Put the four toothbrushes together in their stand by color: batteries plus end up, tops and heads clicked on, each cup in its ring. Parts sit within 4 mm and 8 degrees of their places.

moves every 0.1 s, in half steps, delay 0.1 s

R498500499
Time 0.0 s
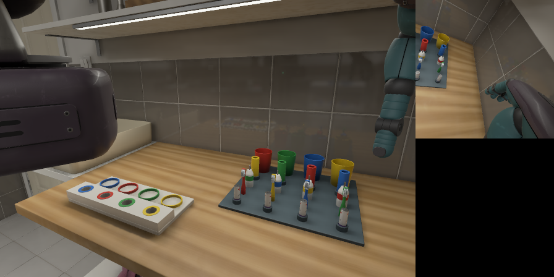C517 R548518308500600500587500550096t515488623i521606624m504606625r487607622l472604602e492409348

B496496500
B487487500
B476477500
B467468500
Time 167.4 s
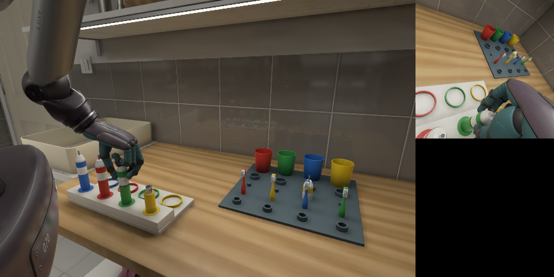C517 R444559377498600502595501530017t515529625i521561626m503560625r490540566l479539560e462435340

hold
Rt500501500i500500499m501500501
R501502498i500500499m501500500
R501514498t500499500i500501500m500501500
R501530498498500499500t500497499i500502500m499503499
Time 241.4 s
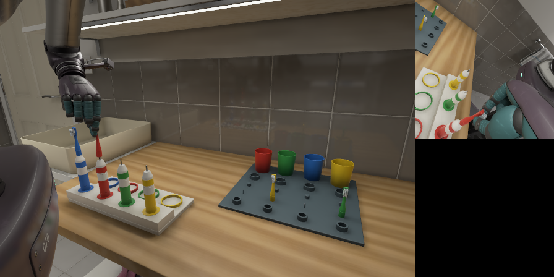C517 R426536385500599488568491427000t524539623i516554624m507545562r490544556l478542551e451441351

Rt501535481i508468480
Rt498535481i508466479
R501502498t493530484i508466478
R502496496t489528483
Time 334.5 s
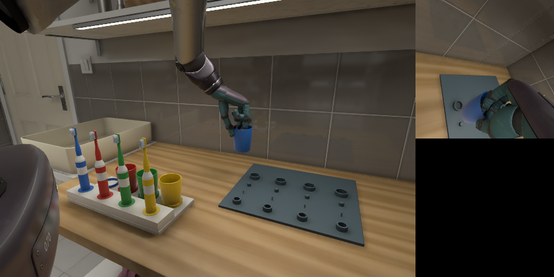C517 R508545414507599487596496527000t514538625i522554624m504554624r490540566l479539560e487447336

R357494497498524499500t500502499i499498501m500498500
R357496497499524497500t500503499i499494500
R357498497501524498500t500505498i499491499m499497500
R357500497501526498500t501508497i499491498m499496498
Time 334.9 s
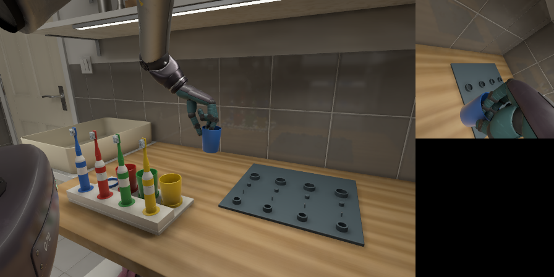C517 R485544414506599486599496514002t514536625i521553625m504554625r490540566l479539560e477447344

R357500497501526498500t502511496i499492497m500495497
R357498497501526498500t503515495i500496498m501495496
R357498497499524497500
R357498497498524499500
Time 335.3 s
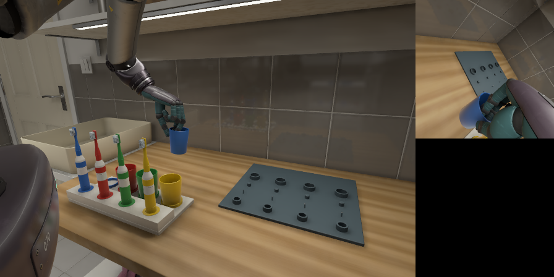C517 R460544414505599486600494498000t514537625i521551625m504552623r490540566l479539560e467450352

R357498497500524500500
R357498497500524500500
R360498496501524498500
R371498496501522498500
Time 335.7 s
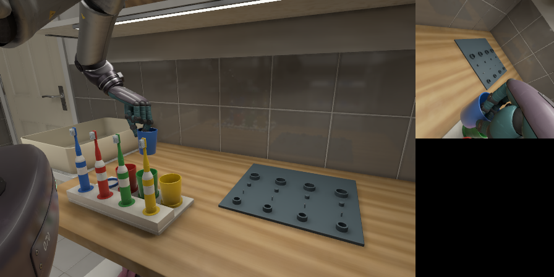C517 R440544414504599485599494486000t514537624i521552625m504553623r490540566l479539560e454455360

R383502497501520498500
R399518497501518498500
R412538496500516500500
R432564496500512500500
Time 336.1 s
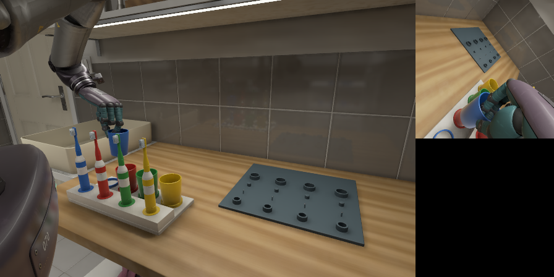C517 R421545414504599485596492475000t514537624i521552625m504553623r490540566l479539560e443462365

R451582496500508500500
R470582498
R486570498
R495544498
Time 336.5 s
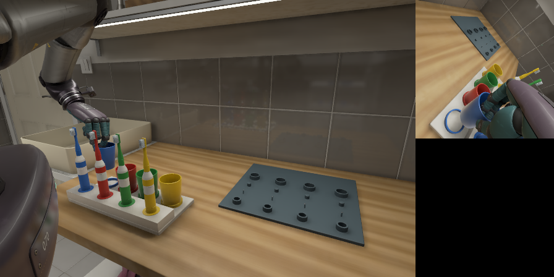C517 R413558414503599484595492470000t514537624i521552625m504553623r490540566l479539560e437471368

hold
hold
hold
hold
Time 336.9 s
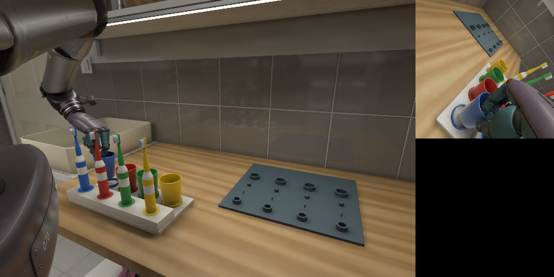C517 R413562414503599485595492470000t514537624i521552625m504553623r490540566l479539560e437473369

R501504498502500496500
R501510498502500495500
R501518498503500493500
R501524498505500493500e479514504
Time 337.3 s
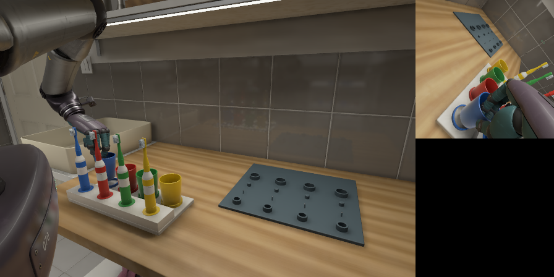C517 R413563414505599486595490470000t514537624i521552625m504553623r490540566l479539560e436474369

R501524498
R499522497
R499520497501500498500
R501518498
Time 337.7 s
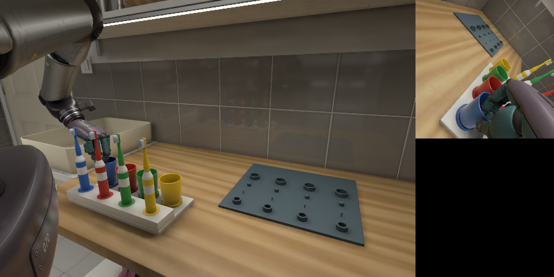C517 R413567414507599487595489470000t514537624i521552625m504553623r490540566l479539560e434476370

R501512498
R501506498
hold
hold
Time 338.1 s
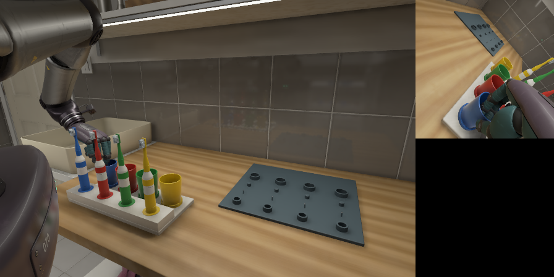C517 R413569414508599487595489470000t514537624i521552625m504552623r490540566l479539560e434477370

hold
Rt500501500i500500499m500500501
Rt500501500i500500501m500500501
Rt500498500i500502500m500502500
R499498497t500497499i499504499m500504499
R499488497t501493499i500513500m500509500
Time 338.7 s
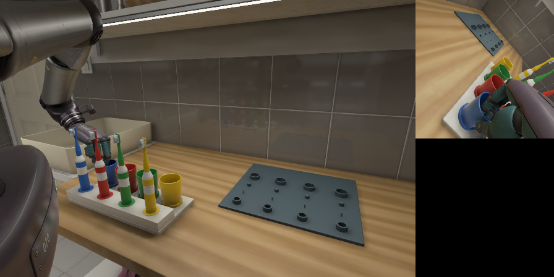C517 R413569414508599487595489470004t514535625i521553626m504554624r490540566l479539560e434477370

R499476497i501511500m501508501
R499460497t501497500i503506500
R501446498m502502501
R501426498m501501501
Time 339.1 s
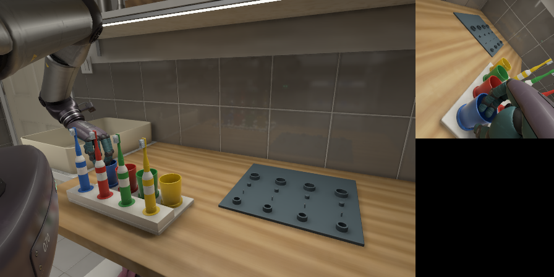C517 R413565414508599487595489470019t515529624i522564625m505562624r490540566l479539560e434474369

R502410496
R500396496e493434477
R499392497e486430472
R499406497e479436473
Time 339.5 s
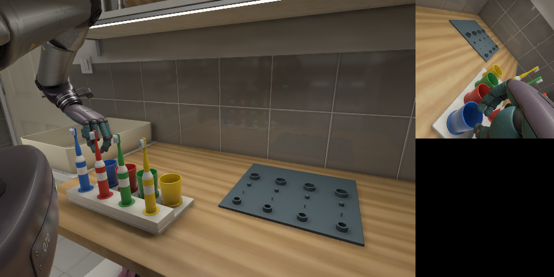C517 R413551414508599487595489470018t515530624i523563625m506563625r490540566l479539560e435464366

R499428497e477450477
R499456497e480470485
R499476497
hold
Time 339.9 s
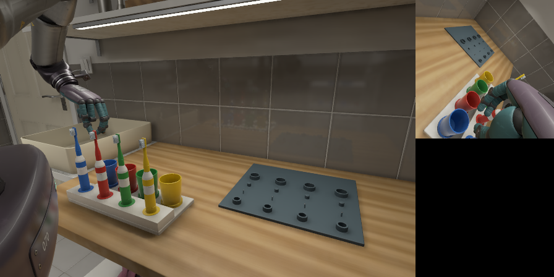C517 R413540414508599487595489470018t515530624i523563625m506563625r490540566l479539560e432457362

hold
hold
hold
hold
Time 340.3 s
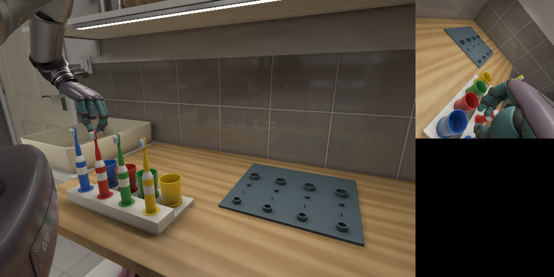C517 R413540414508599487595489470018t515530624i523563625m506563625r490540566l479539560e432457362

hold
hold
hold
hold
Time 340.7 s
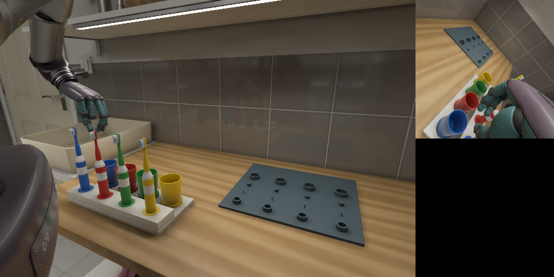C517 R413540414508599487595489470018t515530624i523563625m506563625r490540566l479539560e432457362

hold
hold
hold
hold
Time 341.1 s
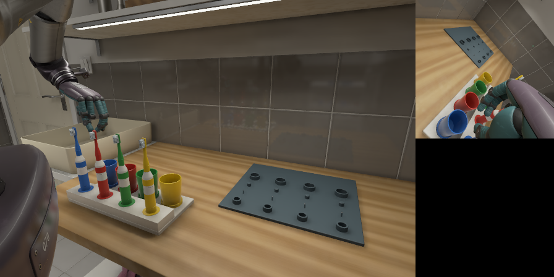C517 R413540414508599487595489470018t515530624i523563625m506563625r490540566l479539560e432457362

done
